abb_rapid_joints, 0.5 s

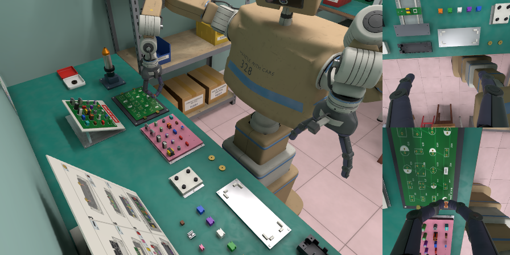R joints 121 55 -124 119 -73 10 -30, 339 -358 75, 0 1 -100, -100 -1 0, 3, tips 0 -10 145, 0 9 146. L joints 170 46 -133 123 -84 50 -120, 274 351 291, 0 0 -100, 0 -100 0, 126, tips 0 75 146, 0 -74 147. Torso joints 425. Base. Camera 785 528 787, -43 -59 -68, -81 59 0
T_ROB_R: MoveAbsJ [120.9,54.7,-123.9,118.9,-72.8,9.6,-29.7], vmax, fine, tool0;
T_ROB_R: g_MoveTo 3.0;
T_ROB_R: Set_thumb [0.0,-10.4,145.5];
T_ROB_R: Set_index [0.0,9.2,146.5];
T_ROB_L: MoveAbsJ [170.0,46.2,-133.5,123.3,-83.8,49.8,-120.4], vmax, fine, tool0;
T_ROB_L: g_MoveTo 126.1;
T_ROB_L: Set_thumb [0.0,74.6,146.0];
T_ROB_L: Set_index [0.0,-74.1,146.5];
Set_torso [425.0];
Set_base [0.0,0.0,0.0];

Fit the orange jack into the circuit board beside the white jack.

T_ROB_R: MoveAbsJ [121.9,66.1,-128.3,105.3,-76.1,8.4,-54.2], vmax, fine, tool0;
T_ROB_R: g_MoveTo 0.0;
T_ROB_R: Set_thumb [0.0,-2.3,142.1];
T_ROB_R: Set_index [0.0,-2.4,141.4];
T_ROB_L: MoveAbsJ [169.9,46.1,-133.5,123.2,-83.8,49.8,-120.4], vmax, fine, tool0;
Set_base [0.1,0.2,0.0];
